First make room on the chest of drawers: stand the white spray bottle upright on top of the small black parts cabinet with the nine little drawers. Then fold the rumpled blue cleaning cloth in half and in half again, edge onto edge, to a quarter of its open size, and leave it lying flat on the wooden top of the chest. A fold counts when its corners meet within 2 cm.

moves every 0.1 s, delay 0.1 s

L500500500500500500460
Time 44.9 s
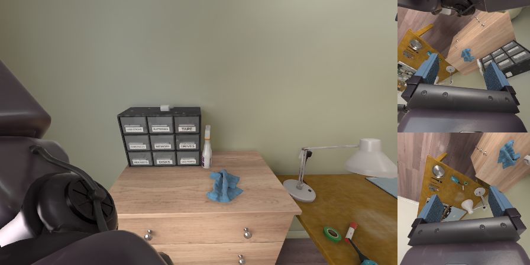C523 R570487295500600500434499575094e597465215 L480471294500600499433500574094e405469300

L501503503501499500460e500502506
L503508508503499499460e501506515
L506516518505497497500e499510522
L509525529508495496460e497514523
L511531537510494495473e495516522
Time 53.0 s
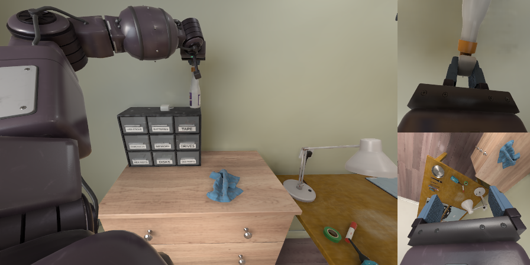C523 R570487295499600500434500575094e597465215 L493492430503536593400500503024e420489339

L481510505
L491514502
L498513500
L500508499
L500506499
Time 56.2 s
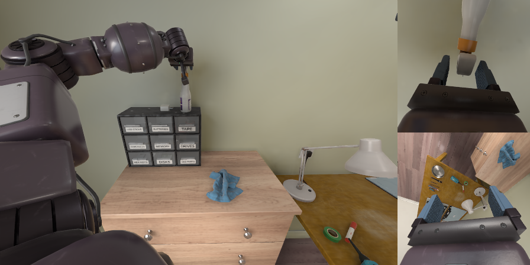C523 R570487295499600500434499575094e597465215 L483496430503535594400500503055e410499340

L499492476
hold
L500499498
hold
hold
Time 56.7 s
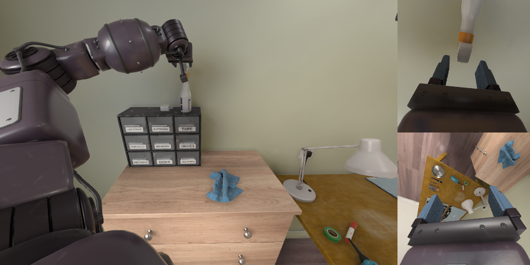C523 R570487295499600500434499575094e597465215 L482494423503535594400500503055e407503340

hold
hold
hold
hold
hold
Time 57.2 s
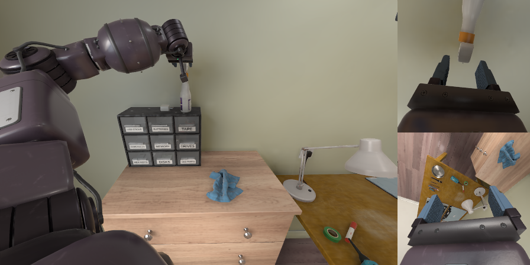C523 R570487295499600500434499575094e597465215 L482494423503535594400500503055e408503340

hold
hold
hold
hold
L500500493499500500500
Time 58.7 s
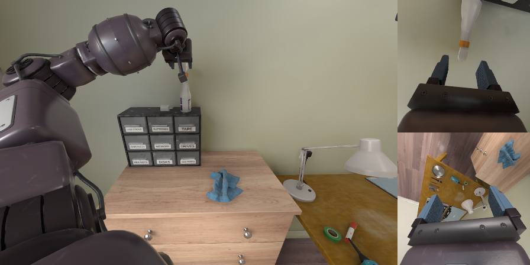C523 R570487295499600500434499575094e597465216 L482497406503546589400503501065e404509341

L494545465485498498500e492529504
L494549468485498498500
L494550469485498498500
L496550469485498498500
L498551470484497498500
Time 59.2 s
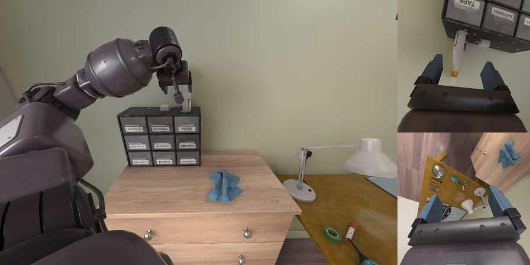C523 R570486295499600500434499575094e597465215 L479520388502566575400506497080e401525344

L503551472484497498500
L508552475484498498500
L513552478485498499500
L518551481486497499500
L519542486489498499500e508486504
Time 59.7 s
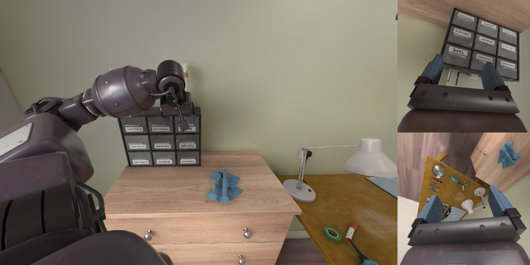C523 R570486295500600500434499575094e597465215 L483546375501583555401508491080e399533344

L517530491492499499500e508484504
L514521495494500500500e508480503
L512519496494499500500
L512518496495499500500e511487505
L515520496495499499500e512512512
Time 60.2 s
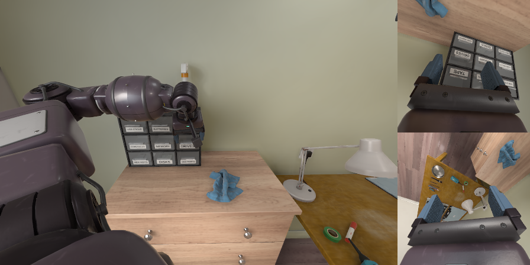C523 R570487295500600500434500575094e597465216 L490561372500590544401507486080e403523345

L518524496494499499500
L520527497493499499500e520536519
L522529496492499500500
L527535493491498500500
L532542492489498500500
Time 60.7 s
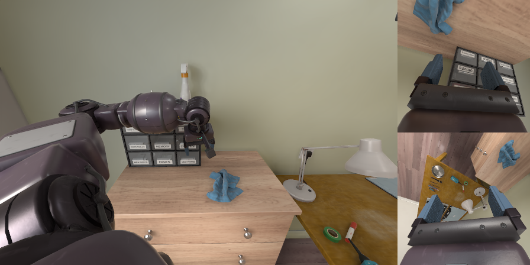C523 R570487295500600500434499575094e597465216 L500574370500594533402506483080e413536353

L534545493488498499500
L533544493488498499500
L532544492489498499500
R500500499 L532543492489497499500
L532542492489497500500
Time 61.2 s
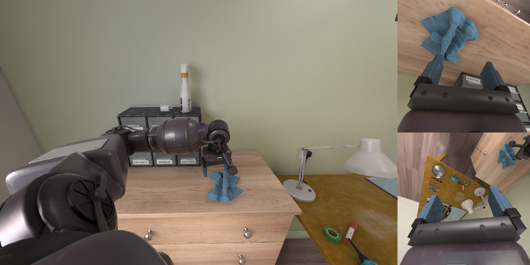C523 R570487295500600500434499575094e597465216 L517597366500599513402503478080e430560359

L528536494490498500500
L520527495493499499500
L511516497496499499500
L505506499
hold
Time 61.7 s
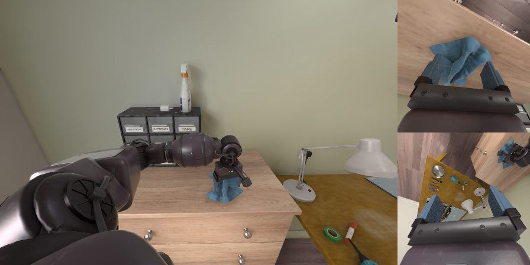C523 R570487295500600500434499575094e598465216 L527612364500600500403500474080e442572359

hold
hold
L498502498500501500500e499505498
L497506495e497506497
L496511491500502500500
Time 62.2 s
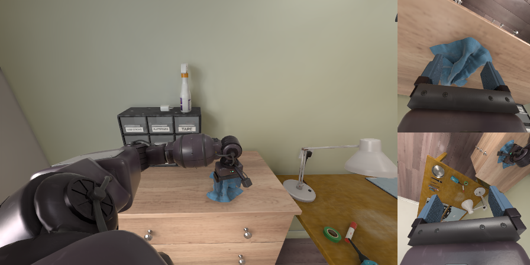C523 R570487295499600500434499575094e597465216 L527612363500600500403500475080e442573359

L495515489501502500500
L496517491
L498516495500501500500
L499512499
L500508500
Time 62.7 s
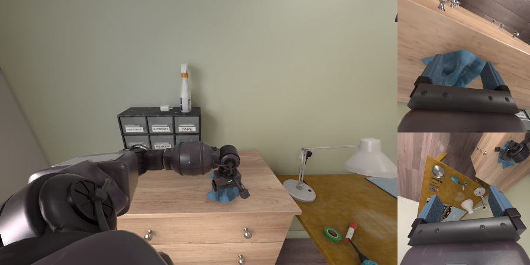C523 R570487295499600500434499575094e597465215 L525620360500600500403500478080e440577357

hold
hold
L500500500
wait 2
L500503500
L500505500
L500506499
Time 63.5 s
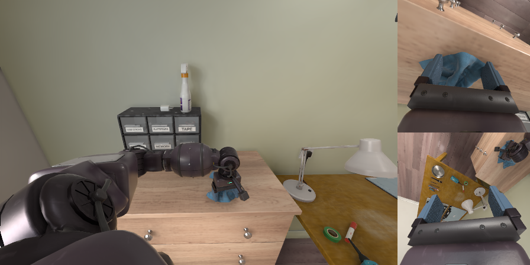C523 R570487295499600500434499575094e597465216 L525621360500600500403500478080e440578356

L500506500
L500506500
L500506500
L500506500
L500507500
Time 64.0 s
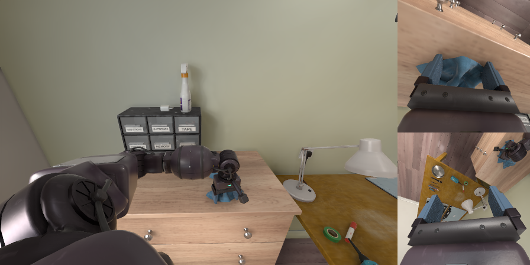C523 R570487295499600500434499575094e597465216 L525624359500600500403500478080e440579356

L500500500
hold
hold
hold
hold
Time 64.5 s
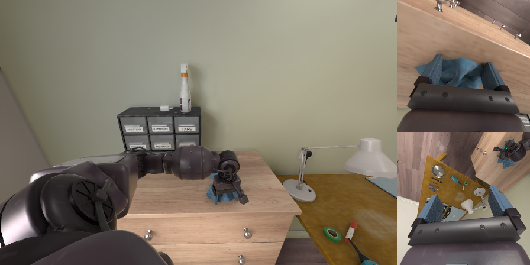C523 R570487295499600500434499575094e597465215 L525625359500600500403500478080e440579356

hold
L500500500500500500514
L500501500
L500502500
hold
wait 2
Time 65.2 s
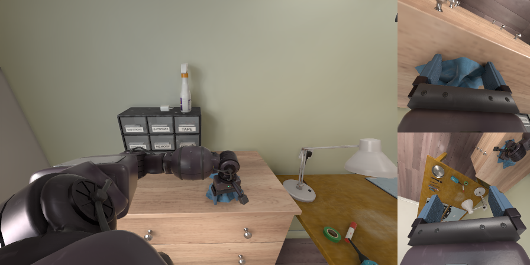C523 R570487295500600500434499575094e597465216 L525625360500600500403500478090e440579356

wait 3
L500503500
L500504500500500500500
hold
L500505500499500500500
hold
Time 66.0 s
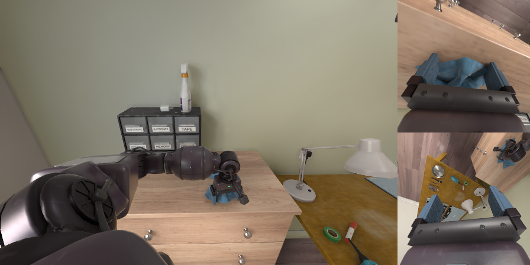C523 R570487295499600500434499575094e597465216 L525625360499600500403499478094e440579356

hold
L500504500500500500500
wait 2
L500504500500498500500
L501504501500496500500
L503504501500492500500
L505505502499486500500
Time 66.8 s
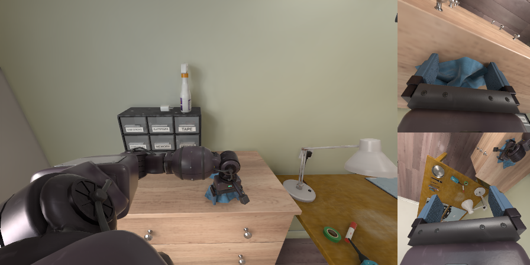C523 R570487295499600500434499575094e598465216 L526625360499600500403499475094e441579356

L507504502499482500500
L508504502500480500500
L508504503500479500500
L508505503500479499500
L508504503500479499500
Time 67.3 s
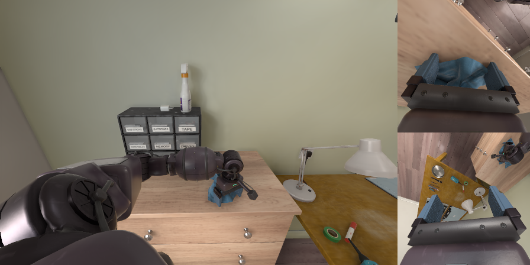C523 R570487295500600500434499575094e598465216 L529625361499600500414499448094e444582355

L508505502500479500500
L508504502500479499500
L508504502500479499500
L507504503500479499500
L507504503500479499500
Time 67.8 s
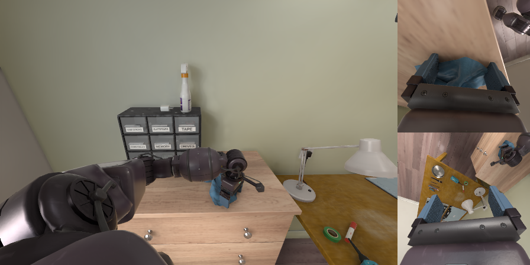C523 R570487295500600500434499575094e598465216 L532625362499600499438499422094e448585354

L506504503500479500500
L506505503500479500500
L506505504500479499500
L506504504500479499500
L505505504500479500500
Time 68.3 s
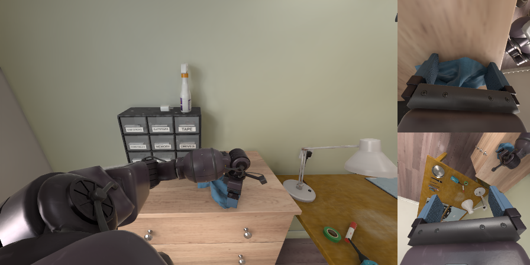C523 R570487295500600500434499575094e598465216 L536625364500600499470499405094e451588353

L505505504500479500500
L504505503500479500500
L503505502500479500500
L502505502500479500500
L502504501500479500500
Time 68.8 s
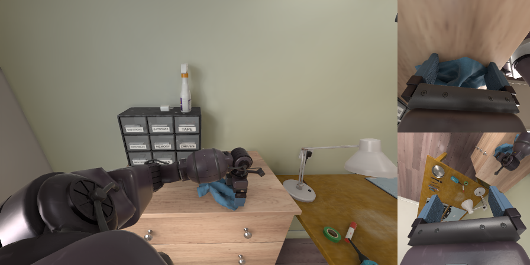C523 R570487295500600500434499575094e598465216 L538625365500600499505499400094e454590352

L501505501500479500500
L501505500500479500500
L500505499500479500500
L500505498500479500500
L499505497500479500500
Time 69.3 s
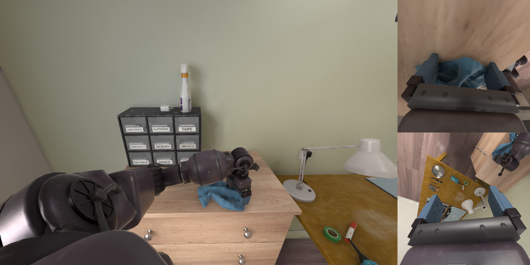C523 R570487295500600500434499575094e598465216 L539625366500600500539500408094e456593350

L499505496500479500500
L498505496500479500500
L498505495500479500500
L497505494500479500500
L497505493500479499500
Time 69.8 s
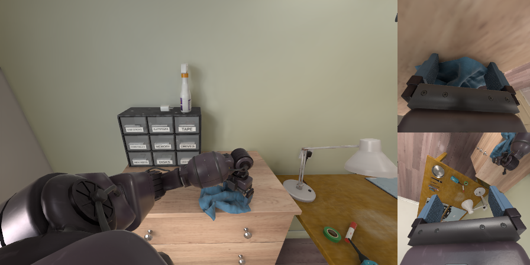C523 R570487295500600500434499575094e598465216 L538625364500600500569500428094e456597348

L497505492500479499500
L496505491499479500500
L495505489499479500500
L495505488499479499500
L494504486499479499500
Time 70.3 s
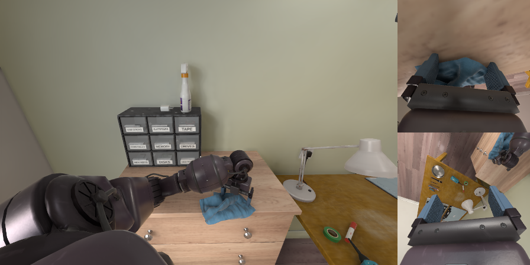C523 R570487295499600500434499575094e598465216 L536625360500600500590501457094e455601344

L493505485499479499500
L493505485499479499500
L494505485499480499500
L495504487500483499500
L496504491500488499500
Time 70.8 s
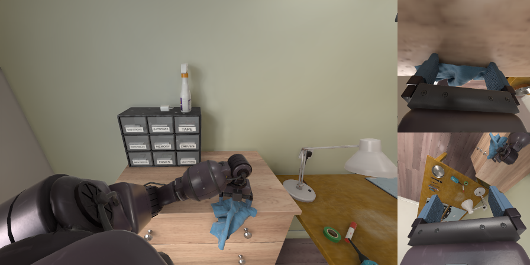C523 R570487295499600500434499575094e598465216 L533625353499600500600501491094e454607339

L498505495499493499500
L499505497
hold
L500504499500499499500
L500504502
